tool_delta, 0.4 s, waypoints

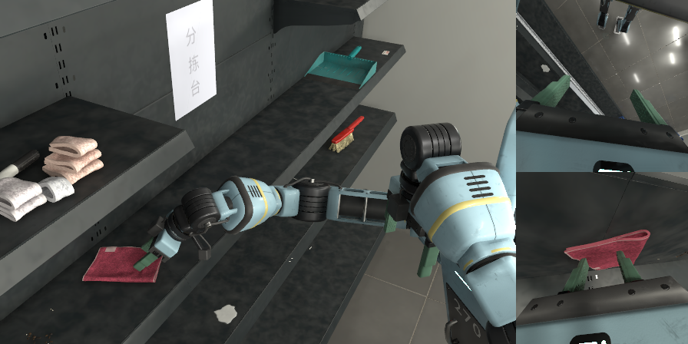R -260 811 865, -69 72 6, -10 -1 -99, 52. L 270 602 670, 0 100 0, 27 0 -96, 110. Camera 1949, 0 55 83, 100 -1 0

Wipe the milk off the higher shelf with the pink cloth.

R529430477511501512501 L500500500
